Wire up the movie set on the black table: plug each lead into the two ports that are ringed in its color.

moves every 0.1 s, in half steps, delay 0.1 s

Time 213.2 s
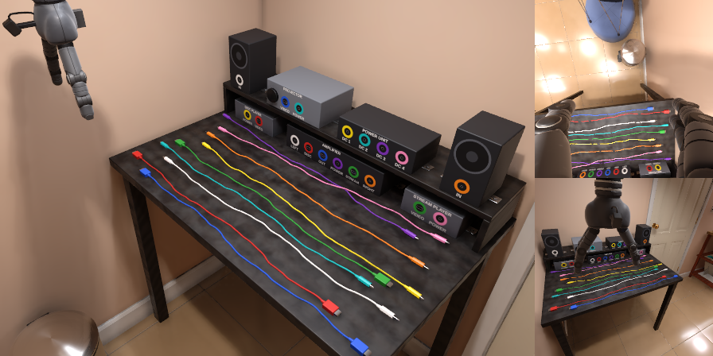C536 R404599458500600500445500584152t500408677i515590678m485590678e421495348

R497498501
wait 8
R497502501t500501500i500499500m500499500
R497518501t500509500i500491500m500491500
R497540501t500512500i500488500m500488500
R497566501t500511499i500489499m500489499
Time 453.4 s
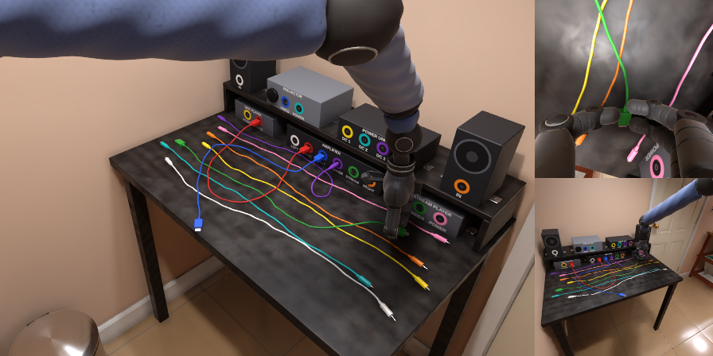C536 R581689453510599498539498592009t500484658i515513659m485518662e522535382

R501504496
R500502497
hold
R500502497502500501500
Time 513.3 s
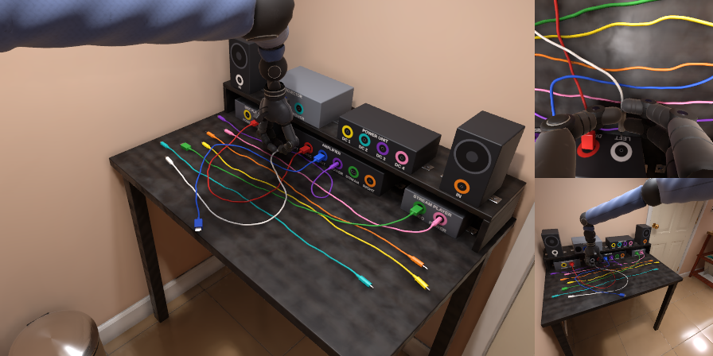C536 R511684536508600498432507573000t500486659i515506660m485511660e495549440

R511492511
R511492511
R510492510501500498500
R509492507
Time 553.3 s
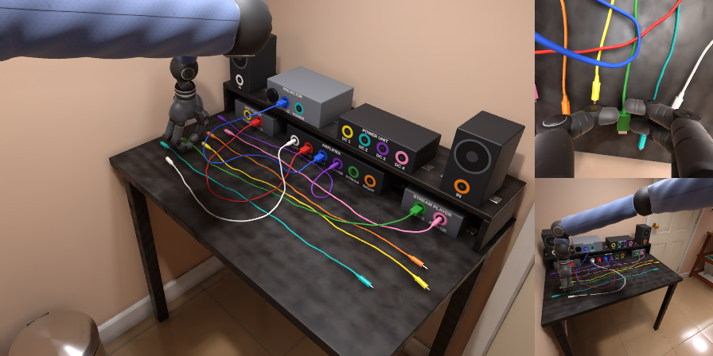C536 R440686547493599508433502425010t500482658i515509660m485518660e488559447

hold
hold
hold
R501476493500502500500
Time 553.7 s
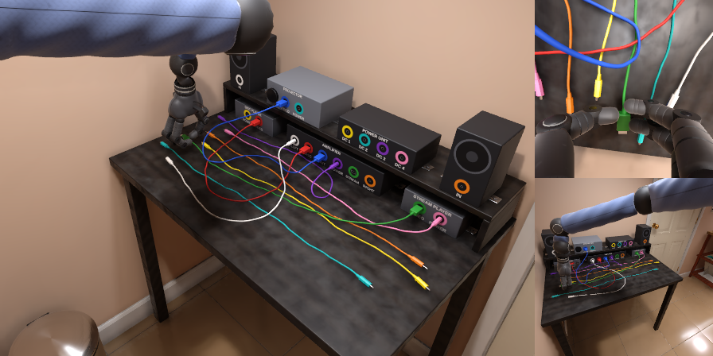C536 R440684547493599508433502425010t500482658i515509660m485518660e488559447

R502456484500508500500
R506444467499518502500
R508446451498528503500t500512494i500490495m500488495e533476465
R516450441496534502500
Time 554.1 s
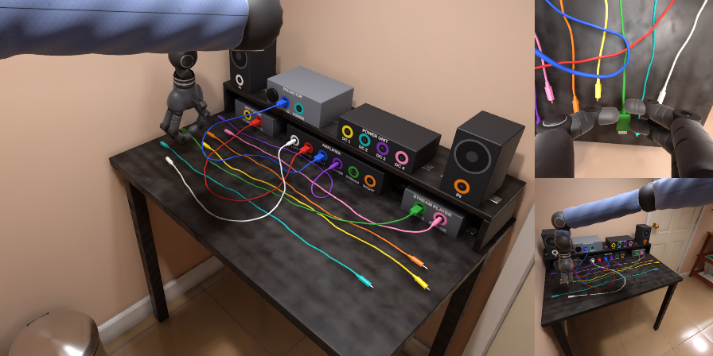C536 R442675542494599509426501432010t500482658i515509660m485518660e492556443

R520456439496536502500t500514493i500488494m500487494
R528466435498538503500t500516491i500487493m500486493
R537472430499538502500t500517490i500486492m500485492
R545478424499536502500
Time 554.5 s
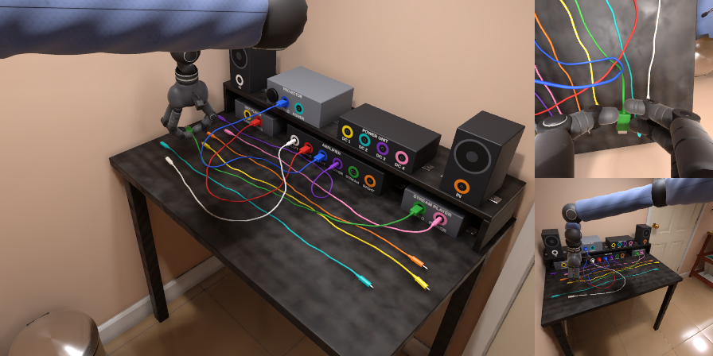C536 R449667527495599509409499459009t500482658i515509660m485518660e503550428

R551482423499536502500
R555486424499536502500
R560490425499536502500
R566490430500536500500
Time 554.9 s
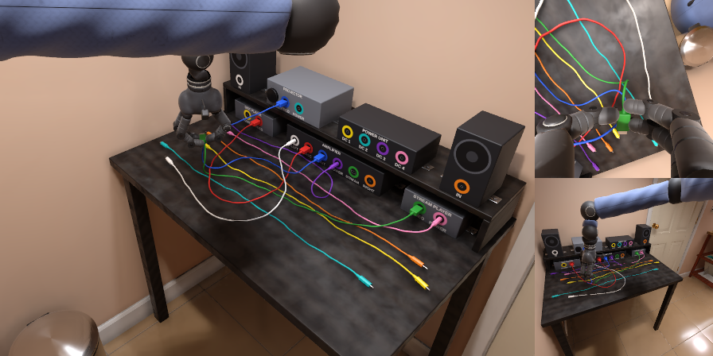C536 R461664510497599510401498486009t500482658i515508660m485518660e513544411

R569492432500538500500
R574494436499538502500
R580498438499536502500
R583498443499536502500
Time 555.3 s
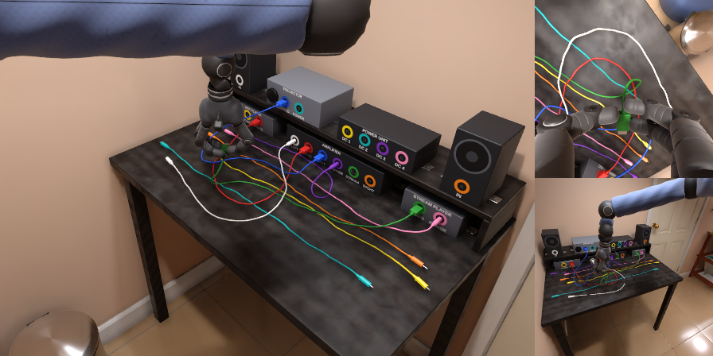C536 R478663496499599511401498514009t500482658i515508660m485518660e519538394

R586498446499536502500t500516491i500488493m500486493
R591500452502536501500i500487493m500485493
R599500461502536501500t500513492i500490494m500488494
R604502472502532501500t500513494i500490495m500488495
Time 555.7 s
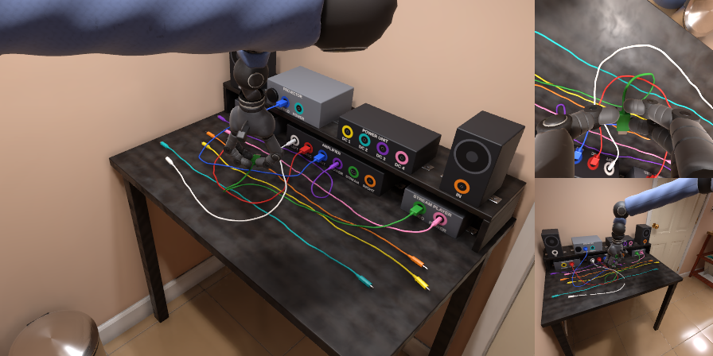C536 R496664487501599511408497538009t500482659i515508660m485518660e521533384

R605502483500530500500
R606504492500528500500t500513493
R606506502502526501500t500514492i500489494m500487494
R605510509502524501500t500513493i500490494
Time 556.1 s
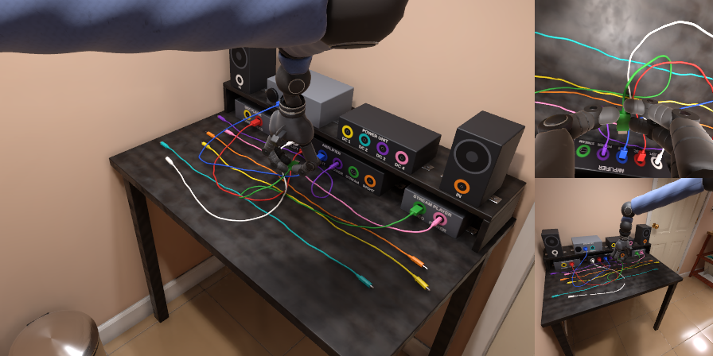C536 R519666485501599510419495558009t500482659i515508660m485518661e522529378

R602514517500522500500t500514491i500488493m500486493
R595522532500516500500t500516490i500487492m500485492
R586532543502510501500t500518489i500486491m500484491
R567542538502506501500i500486492e484544569
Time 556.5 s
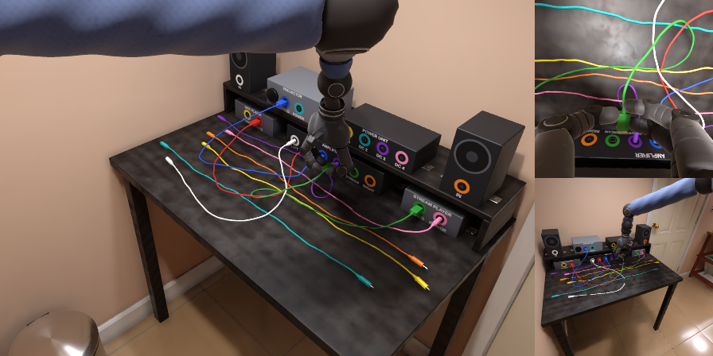C536 R544672492500599510428493570009t500482659i515508660m485518661e521536387

R546548529500504500500e481544566
R525540520m500484492e483536553
R508530506
R499514502
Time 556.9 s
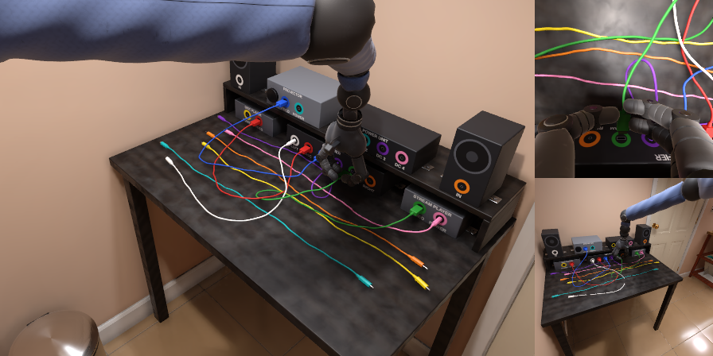C536 R552681496500600510430493571009t500482659i515508660m485518661e518541395

R497506498t500516490i500487492m500485492
Rt500513493i500490494m500488494
hold
hold
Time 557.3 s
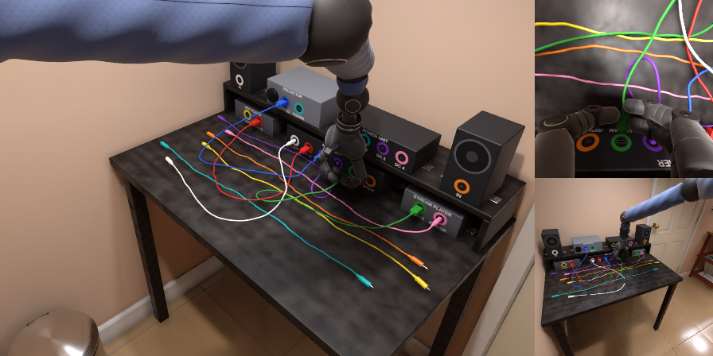C536 R552683496500599510430493571009t500482659i515508660m485518661e518542397

hold
hold
R503498502500502500500
R508498509502502501500
R510498510
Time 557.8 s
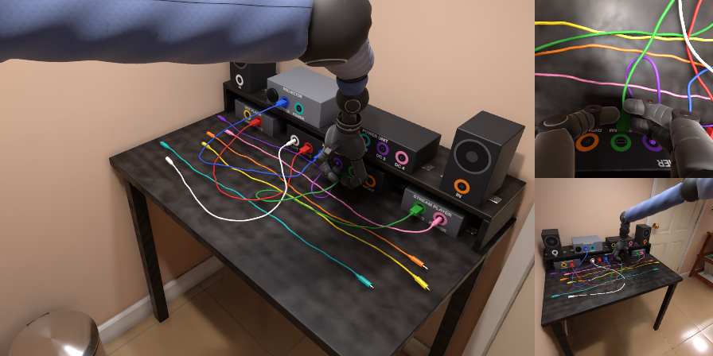C536 R552683497500599510430493571009t500482659i515508660m485518661e517542397

R510498510500502503500
R511496509
R509496507
R505498507502500501500
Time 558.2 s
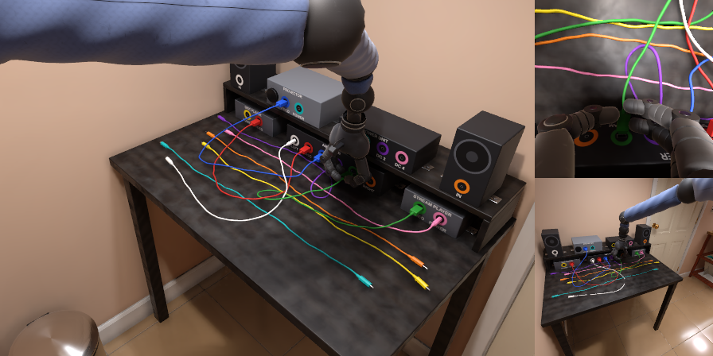C536 R555683499499599510431491572009t500482659i515508660m485518661e516544401

R502502504
R503502500
R503500500t500514492i500489494m500487494
R502502501t500515491i500488493m500486493
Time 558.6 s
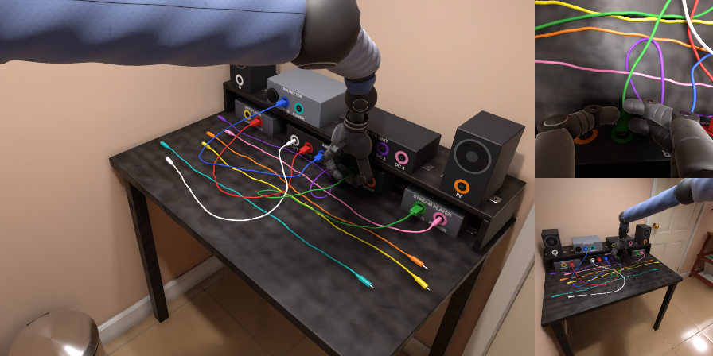C536 R556684501498599511431490572009t500482659i515508660m485518661e515546402

R502502501t500517490i500486492m500485493
Rt500518489i500486491m500484492
R504498501
R506496502
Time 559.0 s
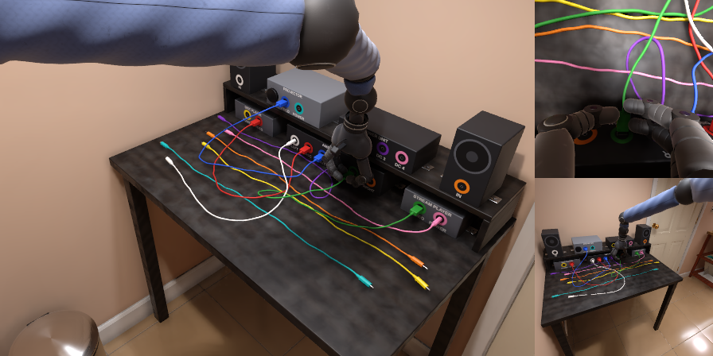C536 R556685501498599511431491572008t500482659i515508661m485518660e515546403

R505496504
R505496504
hold
hold
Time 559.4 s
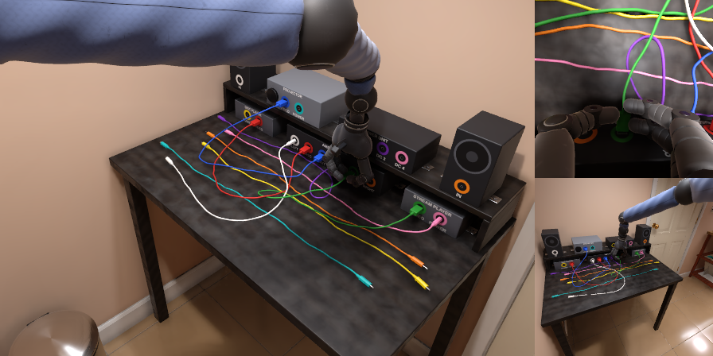C536 R556685501498599511431491572008t500482659i515508661m485518660e515546403

Rt500520487i500484489m500482491
R508496506t500524484i500481487m500479489
R511496509t500524483i500480486m500478488
R514494511t500525483
R514494514
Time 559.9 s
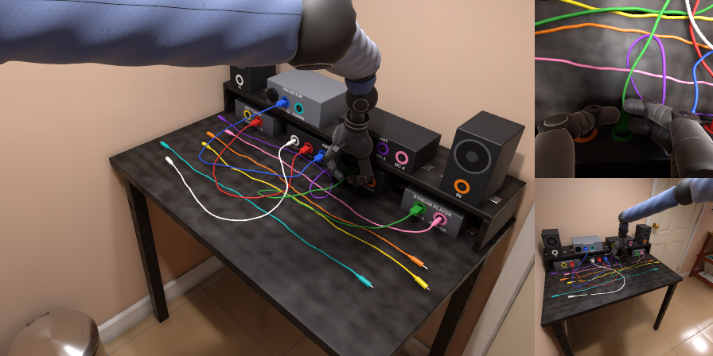C536 R557684501498599511431491572008t500482659i515508661m485518660e515547404

R513498513
R516498515
hold
hold
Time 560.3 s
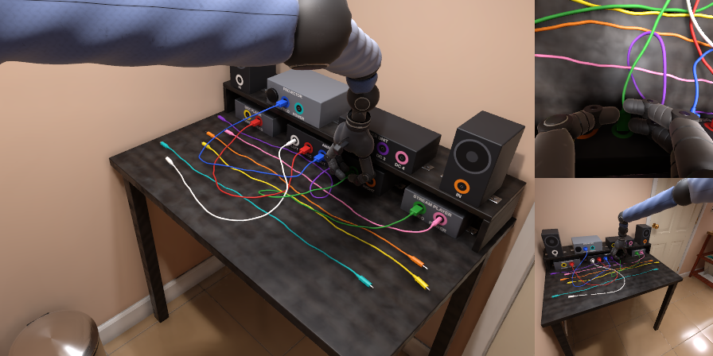C536 R557684502498599511431491572008t500482659i515508660m485518660e514548406

R513498513
R510498510
R506498505
R505498504
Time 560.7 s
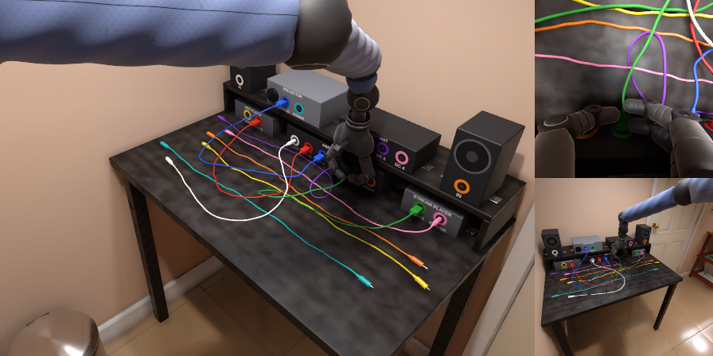C536 R557684502498599511431491572008t500482659i515508660m485518660e514547405

R503498505
hold
R503498505
hold
R498496499500500500500
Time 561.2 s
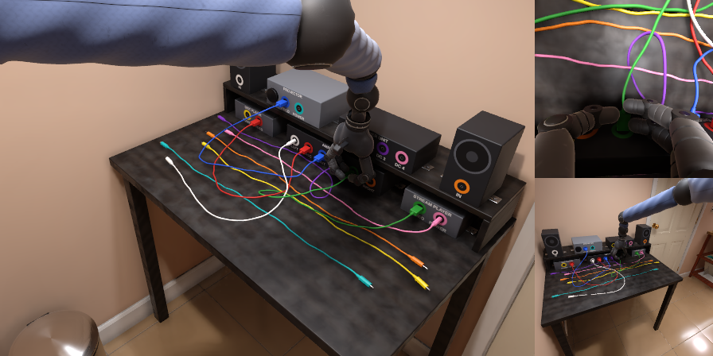C536 R557684502498599511431491572008t500482659i515508660m485518660e515547404

hold
hold
R498496499
R497494498
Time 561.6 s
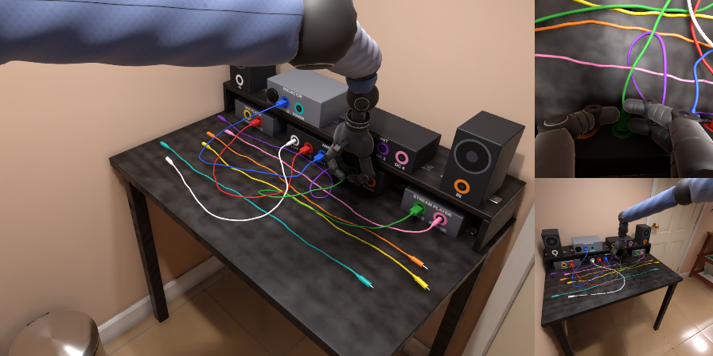C536 R557684502498599511431491571008t500482659i515508660m485518660e515546404

hold
hold
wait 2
Rt500522485i500484489m500481490
Rt500510493i500497495m500492495
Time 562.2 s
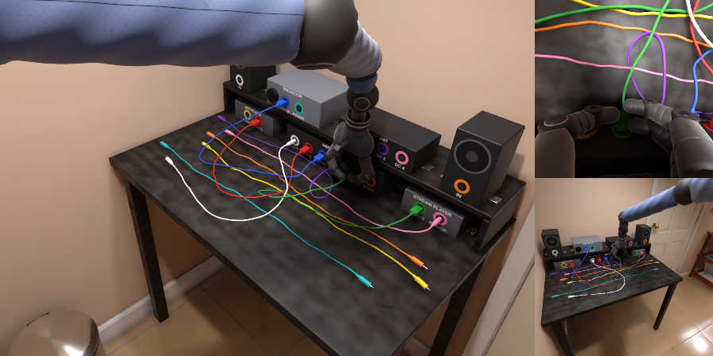C536 R557684502498599511431491571008t500482659i515508660m485517660e515546404

Rt500497498i500511499m500503499
Rt500493500i500515500m500506500
Rt500491501i500515501m500505500
Rt500494501i500508501m500504500
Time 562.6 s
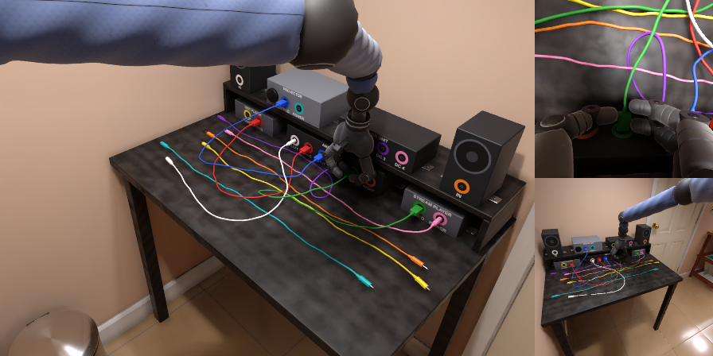C536 R557684502498599511431491572023t500476659i515521660m485523660e515546403

Rt500498500m500501500
hold
R497486495t500501500i500499500
R493468492500502500500
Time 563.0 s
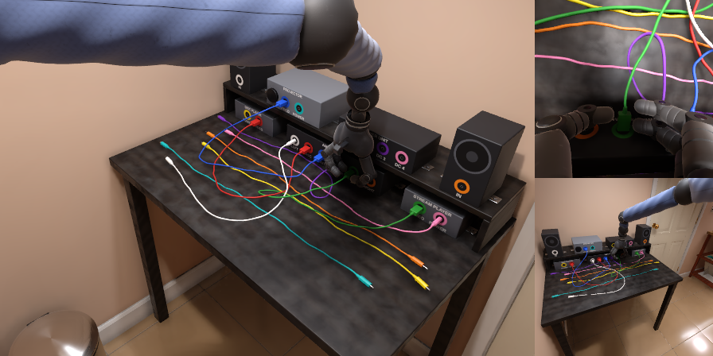C536 R557683501498599511431491572027t500474659i515524660m485524660e515546403

R493454474500510500500
R491450447500522500500
R496456428498530499500
R501470427498534499500
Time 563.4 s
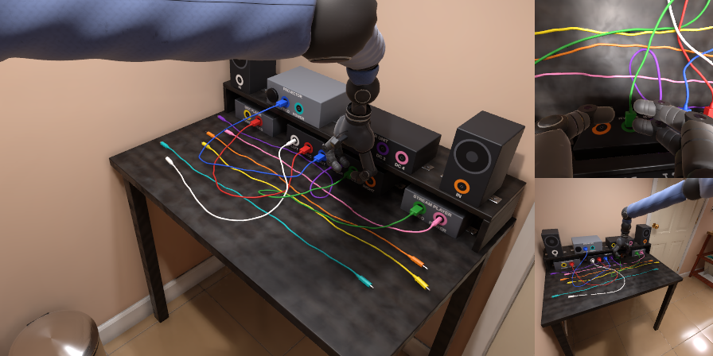C536 R556674492501599510442492581026t500475659i515523660m485524660e520537390

R509484433499536502500
R517490437499536502500
R523492442497538500500
R528494445497538500500
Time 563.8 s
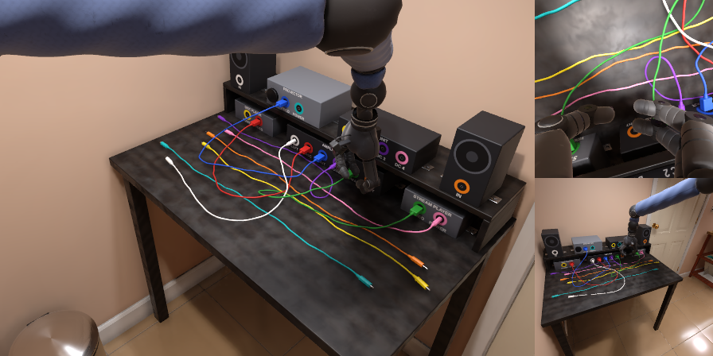C536 R560672478504600509467493594026t500475659i515523660m485524660e522532380

R528496448497536500500
R528496448497536500500
R530496450498536499500
R530496450498536499500
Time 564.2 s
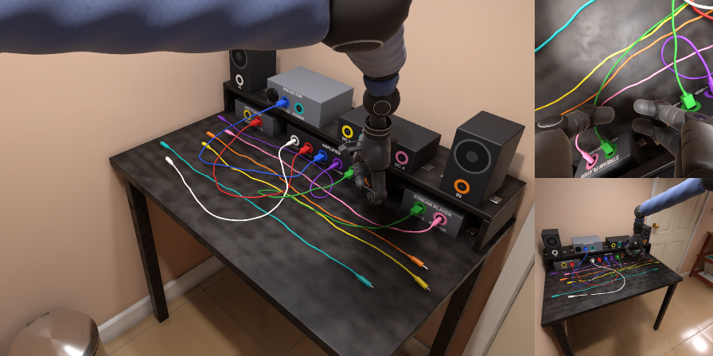C536 R567672467506600506495495600026t500475659i515523660m485524660e523528375

R528496448499536502500
R531496448499536502500
R531496448497538500500
R530496450497538500500
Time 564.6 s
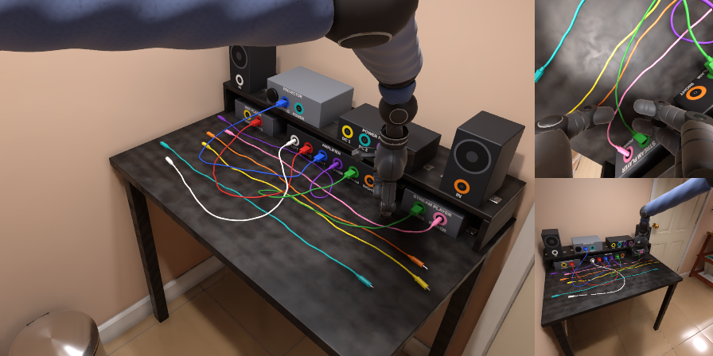C536 R574672456506600502523496597026t500475659i515523660m485524660e523526372

R530496450497536500500
R530496450497536500500
R530496450500536500500
R531496448500536500500e501508498
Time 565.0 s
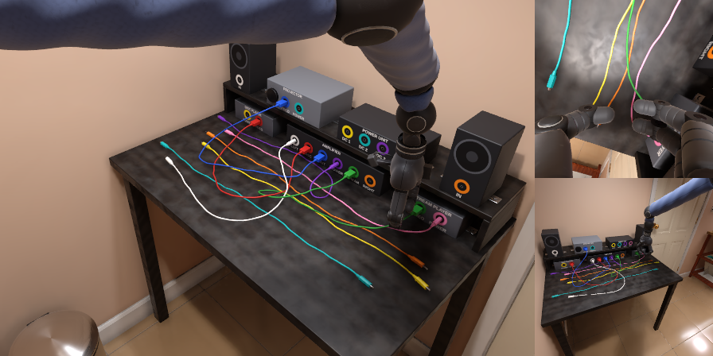C536 R580672447506600499546498589026t500475659i515523660m485524660e523525370

R528498445499538502500e500510500
R525500449499536502500e500514503
R524504447497534500500e499512507
R520508455499530502500
